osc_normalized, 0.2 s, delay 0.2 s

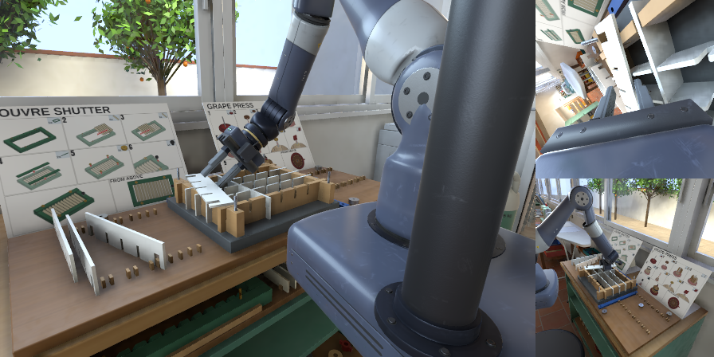R 476 194 111, -3 76 -65, 2 -65 -76, 36. Base. Camera -182 360 317, 87 -40 -29, -42 -91 2

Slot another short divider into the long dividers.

[-0.003, 0.038, -0.035, 0.000, 0.000, 0.000, 0.35, 0.000, 0.000, 0.000]
